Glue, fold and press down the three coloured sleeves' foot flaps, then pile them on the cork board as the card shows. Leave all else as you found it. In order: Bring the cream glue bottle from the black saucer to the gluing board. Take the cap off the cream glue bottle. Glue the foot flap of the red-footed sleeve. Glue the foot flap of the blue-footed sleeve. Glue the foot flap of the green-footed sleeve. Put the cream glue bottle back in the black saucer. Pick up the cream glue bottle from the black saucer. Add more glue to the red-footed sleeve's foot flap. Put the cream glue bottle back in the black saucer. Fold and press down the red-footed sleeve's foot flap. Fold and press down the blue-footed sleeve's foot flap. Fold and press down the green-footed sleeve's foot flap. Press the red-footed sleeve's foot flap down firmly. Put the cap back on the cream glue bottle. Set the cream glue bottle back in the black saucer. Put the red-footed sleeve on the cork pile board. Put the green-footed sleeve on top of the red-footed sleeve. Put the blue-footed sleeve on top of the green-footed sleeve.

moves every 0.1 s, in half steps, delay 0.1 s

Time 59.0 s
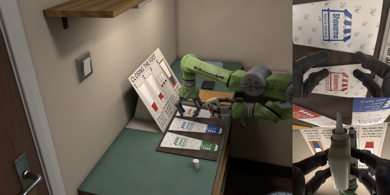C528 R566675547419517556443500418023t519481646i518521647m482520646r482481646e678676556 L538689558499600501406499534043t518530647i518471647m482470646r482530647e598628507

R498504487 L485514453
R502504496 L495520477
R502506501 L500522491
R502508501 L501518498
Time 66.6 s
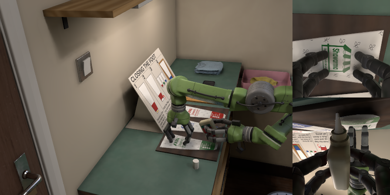C528 R555680513419517557442500418023t518481646i518520646m482520646r482481646e658668533 L523695518500600500406500534044t518530647i518470647m482470646r482530646e595633489

R500498496 Li500501500
R498498495 Li500501500
R498498495 Li500501500
R499498493 Li500499500
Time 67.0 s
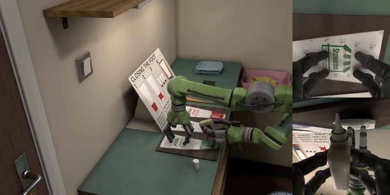C528 R554680511419517557442500418023t518481646i518520646m482520646r482481646e657667532 L523695518500600500406500534043t518530647i518470647m482470646r482530646e595633489

R501498494 Li500499500
R500498496
R498498495 Lm500502501
R498498495
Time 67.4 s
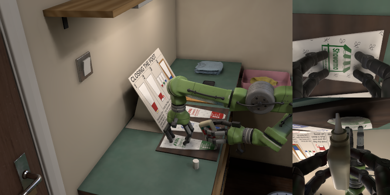C528 R554680510419517557442500418023t518481646i518520646m482520646r482481646e657666531 L523695518500600500406500534044t518530647i518470646m482470646r482530646e595633489

R498498495
R500498496
R500500496
R498500495
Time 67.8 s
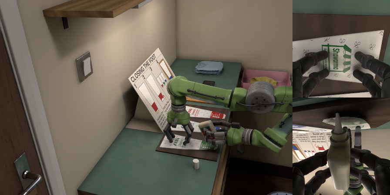C528 R553680508419517557442500418023t518481646i518520646m482520646r482481646e656666530 L523694518500600501406500534044t518530647i518470646m482470647r482530646e595633489

R498498495 Lm500501500
R499496493
R501498494
R500498496
